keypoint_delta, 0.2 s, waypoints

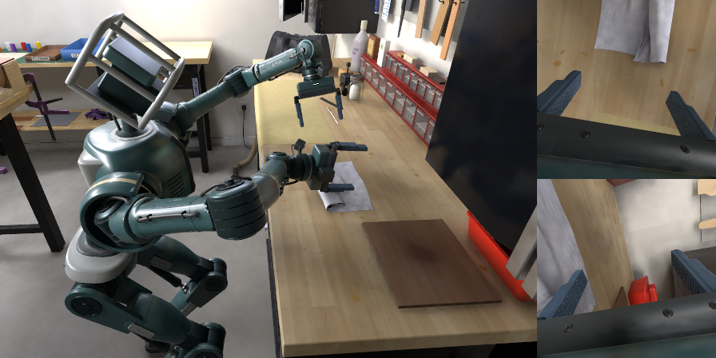R 224 480 789, 97 15 22, 15 -99 1, 109. L 162 448 1026, 19 89 -41, -98 18 -6, 110. Base. Camera 564, 0 55 84, 100 0 0

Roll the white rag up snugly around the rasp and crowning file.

R526502503497508498503500498 L501500499499501502499501502 B500500500
